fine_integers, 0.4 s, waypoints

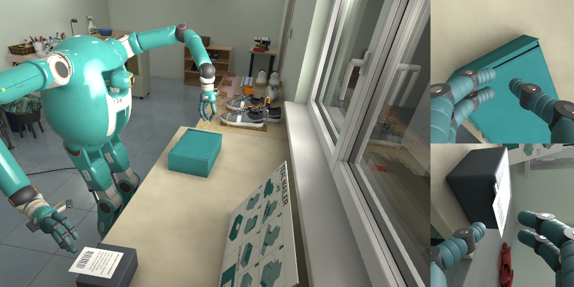R 368 -652 851, 93 -30 -21, 20 -7 98, 34, tips 0 -27 145, 12 25 147, -12 25 147. L 531 133 929, 9 -4 -99, 87 -48 10, 14, tips 0 16 145, 12 -15 146, -12 -15 146. Base. Camera 842 -1039 1476, -19 85 -49, 96 26 6
36764,-65200,85140,15167,11022,8927,3419,0,-2663,14534,1151,2467,14664,-1152,2466,14676,53109,13346,92913,26340,15518,888,1416,0,1623,14540,1151,-1488,14647,-1152,-1518,14632,0,0,0

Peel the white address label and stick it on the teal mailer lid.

40202,-67142,83861,15180,11069,8974,2625,0,-2235,14419,1152,2058,14549,-1152,2053,14560,53121,13329,92877,26344,15519,883,1416,0,1567,14546,1151,-1510,14709,-1151,-1549,14693,31,-34,0
